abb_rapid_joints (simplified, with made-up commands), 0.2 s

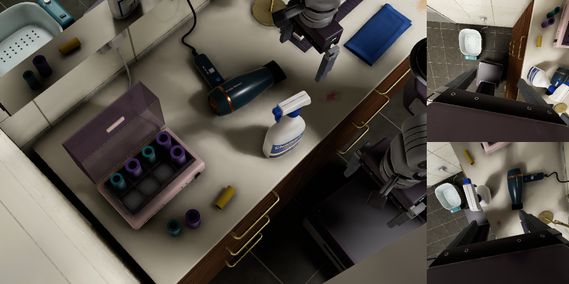R joints 38 9 114 0 56 -38, 302 -377 307, 0 0 -100, 0 -100 0, 110. L joints -35 29 78 0 73 35, 403 -55 333, 0 0 -100, 0 -100 0, 110. Torso joints 787. Camera 803 -13 1232, -23 -31 -92, -82 58 0
T_ROB_R: MoveAbsJ [38.0,9.2,114.4,0.0,56.4,-38.0], v10, fine, tool0;
T_ROB_R: g_MoveTo 110.0;
T_ROB_L: MoveAbsJ [-35.2,29.3,77.7,0.0,73.0,35.2], v10, fine, tool0;
T_ROB_L: g_MoveTo 110.0;
Set_torso [786.6];

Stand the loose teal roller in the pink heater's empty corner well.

T_ROB_R: MoveAbsJ [38.0,9.1,114.5,0.0,56.5,-38.1], v10, fine, tool0;
T_ROB_L: MoveAbsJ [-35.2,29.2,77.8,0.0,73.1,35.2], v10, fine, tool0;
